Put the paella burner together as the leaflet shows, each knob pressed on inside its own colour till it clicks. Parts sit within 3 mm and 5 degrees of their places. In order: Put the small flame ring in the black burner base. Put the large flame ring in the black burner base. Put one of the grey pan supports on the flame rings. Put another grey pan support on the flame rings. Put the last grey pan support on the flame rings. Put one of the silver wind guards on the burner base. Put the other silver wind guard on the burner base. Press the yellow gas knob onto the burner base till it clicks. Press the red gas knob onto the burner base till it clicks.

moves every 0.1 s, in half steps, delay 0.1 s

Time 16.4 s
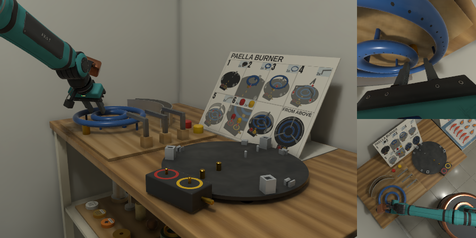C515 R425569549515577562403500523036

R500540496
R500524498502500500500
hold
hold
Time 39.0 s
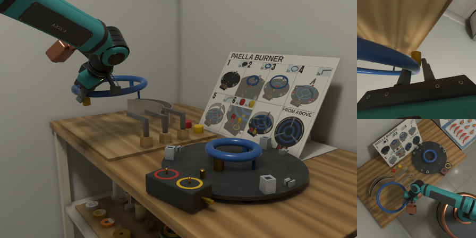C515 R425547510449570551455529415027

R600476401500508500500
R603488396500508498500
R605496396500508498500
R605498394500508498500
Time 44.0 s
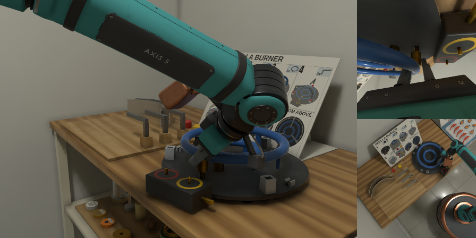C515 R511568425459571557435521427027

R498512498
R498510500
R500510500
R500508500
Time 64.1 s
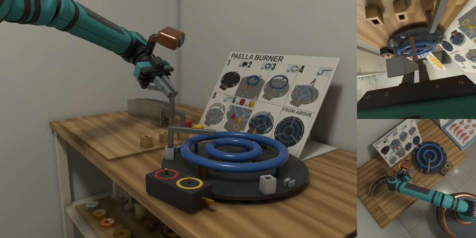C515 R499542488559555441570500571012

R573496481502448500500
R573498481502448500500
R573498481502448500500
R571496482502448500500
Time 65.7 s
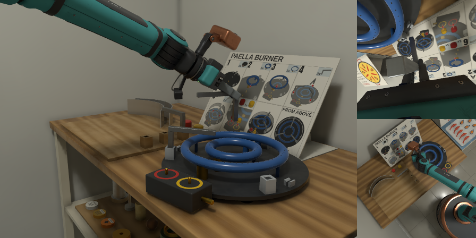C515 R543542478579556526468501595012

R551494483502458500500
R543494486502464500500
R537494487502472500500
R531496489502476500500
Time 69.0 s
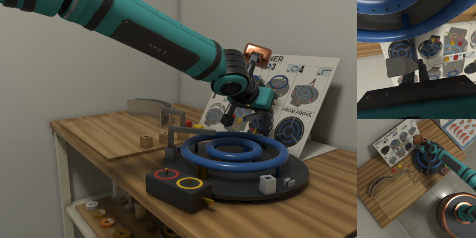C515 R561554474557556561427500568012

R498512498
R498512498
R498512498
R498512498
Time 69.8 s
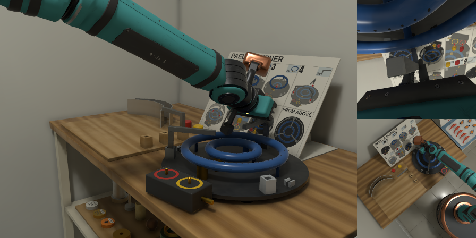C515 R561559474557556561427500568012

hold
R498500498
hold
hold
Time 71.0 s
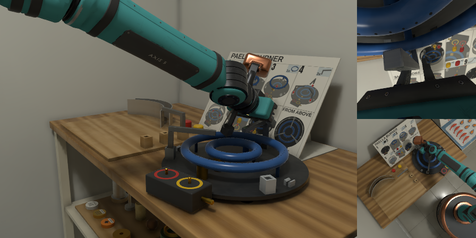C515 R561560474556556561427500568028

R500496498
R500484498
R498468500
R496446500
R488430503498500500500
R461440514498504500500
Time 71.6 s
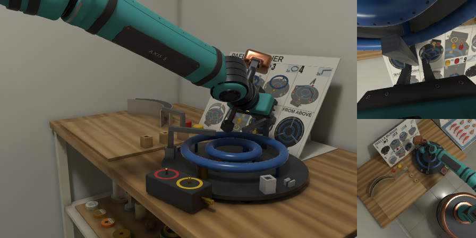C515 R561556474556556561427500568028

R426462525496506502500
R403482535496510502500
R393492538496510502500
R399498537496510502500
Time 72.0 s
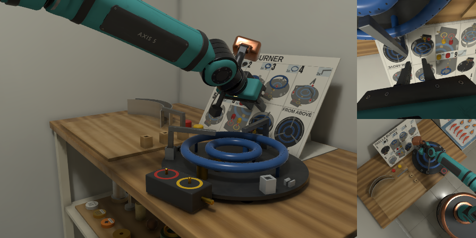C515 R552549477557558558429500570028

R403498535496510502500
R405498533496510502500
R405496533498510502500
R397498535498510502500
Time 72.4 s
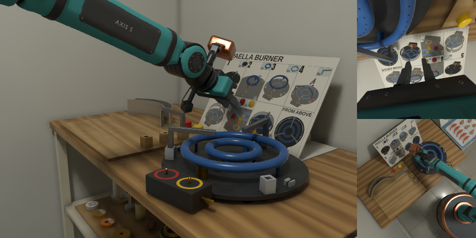C515 R535549484560560553433501574028

R389498540496510504500
R381498543496510504500
R378498545496512504500
R379506543496512504500
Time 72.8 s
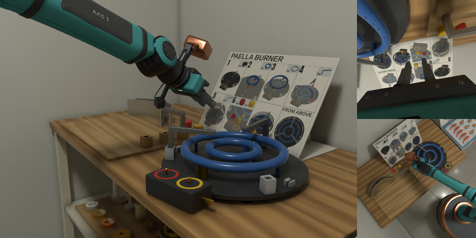C515 R517549490562562549437501578028

R387518540496512502500
R412540530
R441554519498504502500
R469556509500502502500
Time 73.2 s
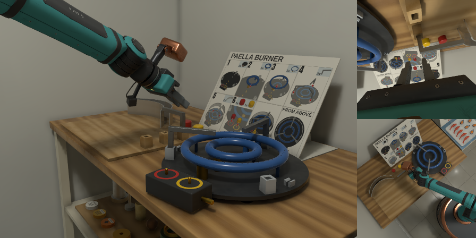C515 R501553497564563544442502582028

R484548503
R494530499
R498514498
hold
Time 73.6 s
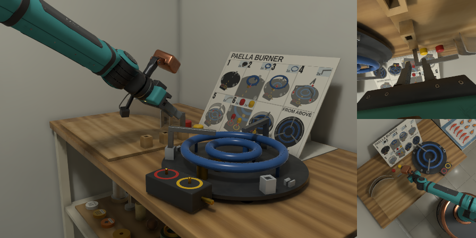C515 R498561498564564543443502582028

hold
hold
hold
R506506503
R515516509
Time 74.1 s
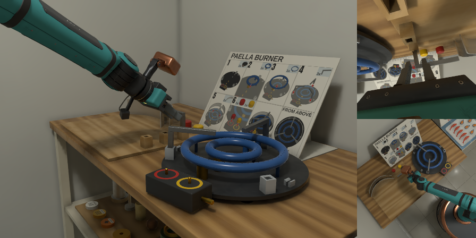C515 R498561498564564543442502582028

R525526514
R530530517
R529528515
R523522514
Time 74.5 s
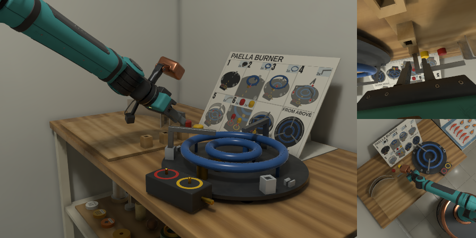C515 R502566500563564543443502582028

R515512509
hold
R502498500
hold
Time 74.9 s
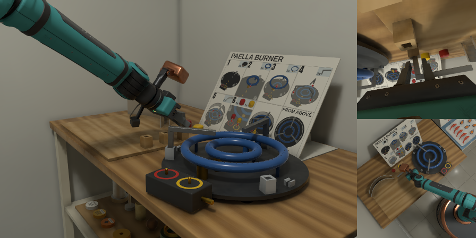C515 R505568502563564543443502582028

hold
R500498498500502500472
hold
hold
R498496498500500500500
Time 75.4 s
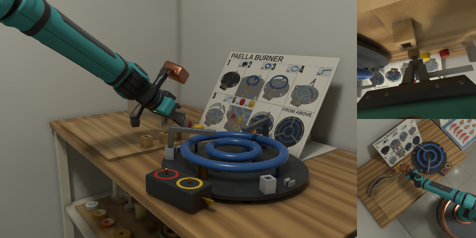C515 R505568502564564543443502582012

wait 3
R498480498
R498460498
R498428498
R498404498
R500384496
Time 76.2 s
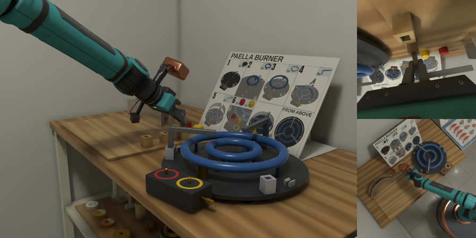C515 R504562502564564542443502582012

R503372488
R516378458502504500500
R530396427502506500500
R545432394502510500500
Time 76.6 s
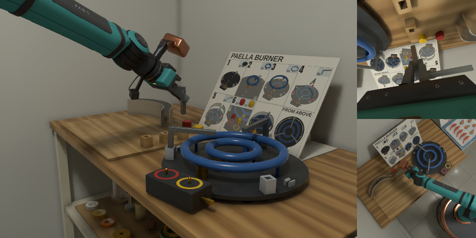C515 R505546500564564542443502582012

R555462373502512500500
R560484362502512500500
R562494360500514500500
R562496360500514500500
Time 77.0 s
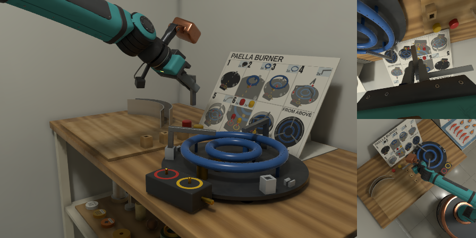C515 R513538483566564539448501585012

R562498358500514500500
R562496358500514500500
R561496356500514500500
R562496358500514500500
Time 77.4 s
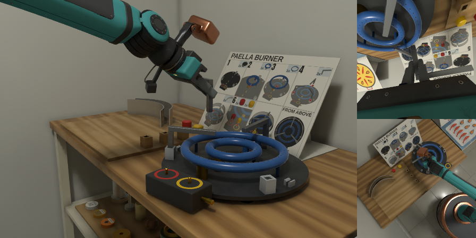C515 R524538458569564534455501589012

R562498358502514500500
R562498358502514500500
R562498358502514500500
R560498358500514500500
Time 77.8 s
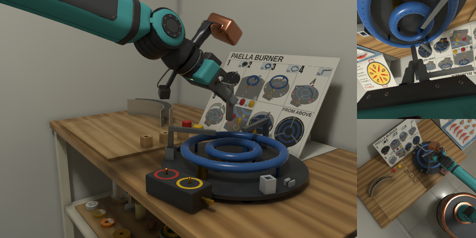C515 R533538439570564530460500592012

R560506358500514500500
R555528371500514500500
R548554389500512498500
R533574421
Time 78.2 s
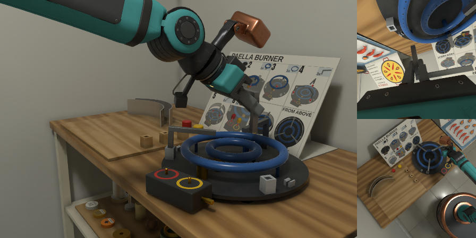C515 R543540414572564525468499595012

R520582452
R508574475500502500500
R501558490
R500536496
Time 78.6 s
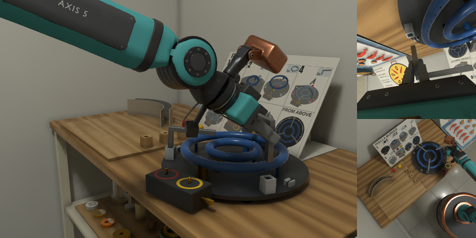C515 R547552406573564523470500595012

hold
R498504500
hold
hold
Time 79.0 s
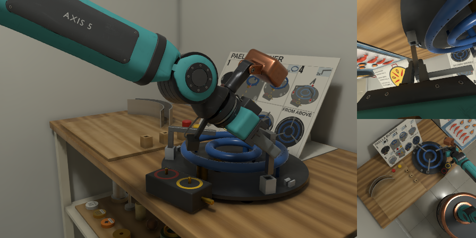C515 R547556406573564523470500596012

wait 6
R498496502
hold
hold
hold
hold
R496502500
R496506500
R496510500
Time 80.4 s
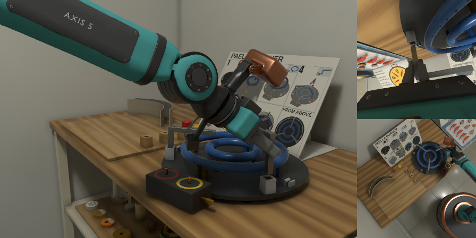C515 R547556406573564523470500596012

R498512500
R498512500500502502500
R498512500
R498512502
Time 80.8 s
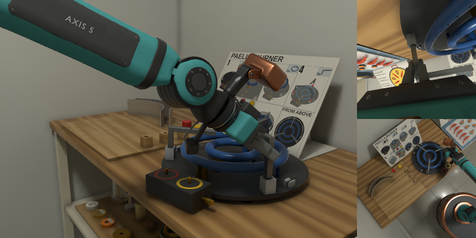C515 R546558407573564523471500596012

R498514500500500500500
R496516502
R496514500
R496512500
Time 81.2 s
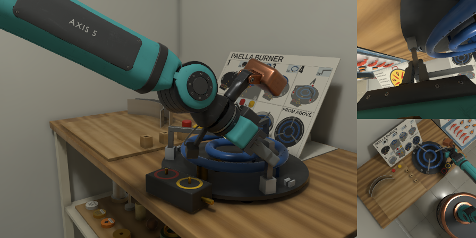C515 R547561407573565522471500596012

R496514500
R496514500
R496514500
R496512500
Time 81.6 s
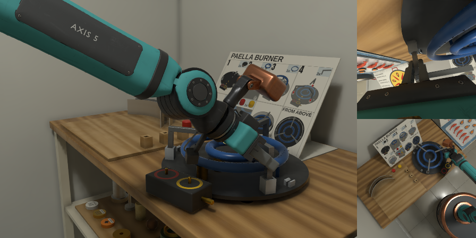C515 R547563407573564522471500596012

R496512500
hold
hold
hold
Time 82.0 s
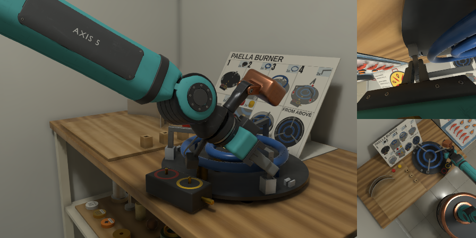C515 R547566407573564522471500596012

R498500502500500502510
R498500502500500502508
hold
R498498500
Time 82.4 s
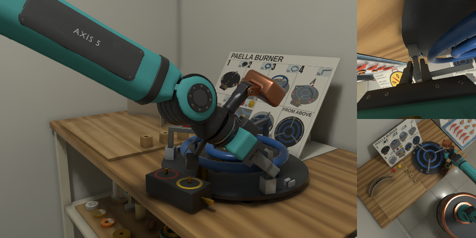C515 R546566407573565522471500596020

R496496498
R488488495
R475476492
R463456487
